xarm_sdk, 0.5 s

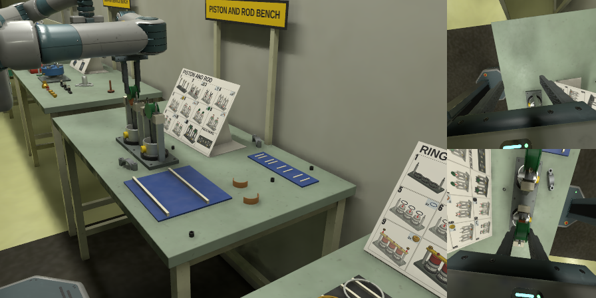R 565 92 231, 0 0 -100, -100 0 0, 33. L 501 380 329, 0 0 -100, 100 3 0, 100. Base. Camera 18 -1355 604, 52 76 -38, 83 -56 1
right.set_servo_cartesian([565.3, 91.7, 231.3, 179.9, 0.1, -90.3])
right.set_gripper_position(220)
left.set_servo_cartesian([500.8, 379.7, 328.5, -179.9, 0.2, 91.6])
left.set_gripper_position(662)
base.move(0.0, 0.0, 0.0)

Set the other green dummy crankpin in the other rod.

right.set_servo_cartesian([564.8, 92.1, 217.6, 179.9, 0.1, -90.3])
right.set_gripper_position(154)
left.set_servo_cartesian([500.8, 379.7, 328.5, -179.9, 0.1, 91.6])
base.move(-0.1, 0.1, 0.0)
